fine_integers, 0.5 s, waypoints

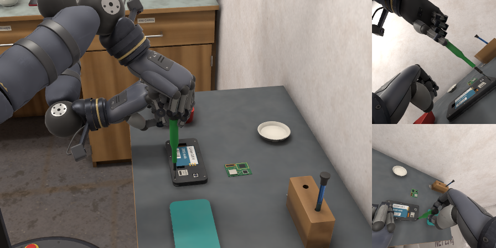R 437 -162 1025, 2 -1 -100, 99 -17 2, 2, tips 15 34 124, 16 58 125, 6 45 63, -10 43 56, -22 42 51. L 429 -50 955, 84 25 -49, -51 3 -86, 0, tips 21 -44 80, 18 -48 125, 6 -43 74, -10 -40 67, -22 -39 60. Base. Camera 509 -868 1489, -6 83 -56, 100 7 -1
43723,-16236,102472,23853,20078,149,236,1546,3389,12395,1583,5769,12535,641,4480,6307,-1029,4327,5604,-2205,4159,5061,42859,-4972,95489,-16082,14338,-6663,0,2092,-4434,8035,1762,-4791,12461,605,-4336,7432,-1008,-3985,6659,-2232,-3868,5993,0,0,0

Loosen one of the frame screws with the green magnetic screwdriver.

43734,-16260,102588,23789,20029,171,0,1839,6177,11200,2188,2888,11052,635,4430,6372,-1062,4273,5578,-2171,4158,5053,42858,-4972,95490,-16152,14421,-6613,0,2097,-4401,7983,1686,-4844,12464,602,-4318,7481,-1006,-3985,6650,-2205,-3891,6005,65,0,7
